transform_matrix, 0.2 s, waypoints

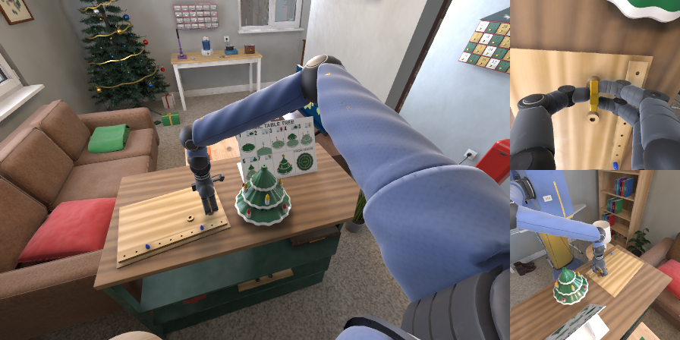R 778 -83 51, 0 0 -100, -100 -2 0, 9, tips 0 -18 159, 15 13 160, -15 14 160. Camera 137 -37 786, 70 -29 -65, -38 -92 0
matrix: 0.016 -1.000 -0.003 0.778 -1.000 -0.016 -0.002 -0.083 0.002 0.003 -1.000 0.051; gripper: 0.009; thumb: 0.000 -0.018 0.159; index: 0.015 0.013 0.160; middle: -0.015 0.014 0.160

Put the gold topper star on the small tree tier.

gripper: 0.000; thumb: 0.000 -0.012 0.155; index: 0.015 0.008 0.158; middle: -0.015 0.009 0.157
